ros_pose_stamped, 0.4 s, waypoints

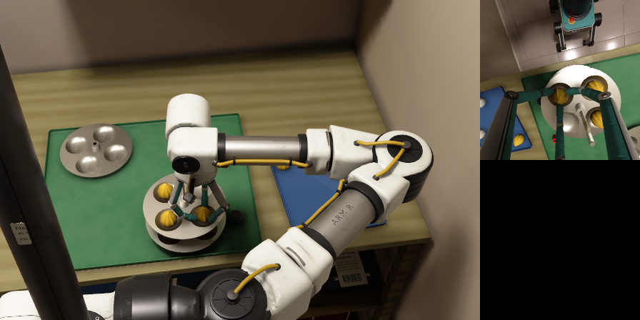R 422 -169 105, 2 -5 -100, 64 77 -3, 31, tips 0 -22 199, 18 10 199, -20 11 199. Base. Camera -328 -182 1164, 64 -6 -76, -8 -100 1
pose: {position: {x: 0.4223, y: -0.1690, z: 0.1045}, orientation: {x: 0.339, y: 0.941, z: -0.020, w: 0.016}}
gripper: {position: 0.0306}
thumb: {thumb_x: 0.0000, thumb_y: -0.0217, thumb_z: 0.1995}
index: {index_x: 0.0180, index_y: 0.0100, index_z: 0.1991}
middle: {middle_x: -0.0200, middle_y: 0.0112, middle_z: 0.1989}
base: {forward: 0.0000, left: 0.0000, turn_left: 0.000}

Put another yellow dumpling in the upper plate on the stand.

pose: {position: {x: 0.4231, y: -0.1693, z: 0.1146}, orientation: {x: 0.339, y: 0.941, z: -0.020, w: 0.016}}
gripper: {position: 0.0364}
thumb: {thumb_x: 0.0000, thumb_y: -0.0242, thumb_z: 0.1994}
index: {index_x: 0.0203, index_y: 0.0111, index_z: 0.1990}
middle: {middle_x: -0.0223, middle_y: 0.0125, middle_z: 0.1989}
base: {forward: 0.0000, left: -0.0001, turn_left: 0.000}
